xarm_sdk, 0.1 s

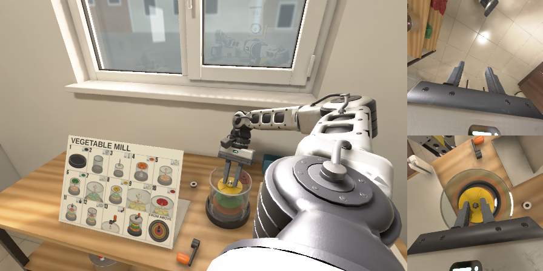R 228 -547 928, -1 44 -90, 100 1 -1, 25. L 350 251 1138, 0 0 -100, -50 87 0, 49. Base. Head -62 29. Camera 83 -80 1375, 41 -77 -49, -88 -47 0
right.set_servo_cartesian([227.8, -547.2, 928.1, -179.7, -26.2, 90.2])
right.set_gripper_position(191)
left.set_servo_cartesian([350.4, 250.6, 1138.4, -180.0, 0.1, -149.9])
left.set_gripper_position(378)
base.move(0.0, 0.0, 0.0)
head.move(-62.1, 29.2)

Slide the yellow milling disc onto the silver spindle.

right.set_servo_cartesian([227.8, -547.2, 924.1, -179.7, -26.2, 90.2])
right.set_gripper_position(8)
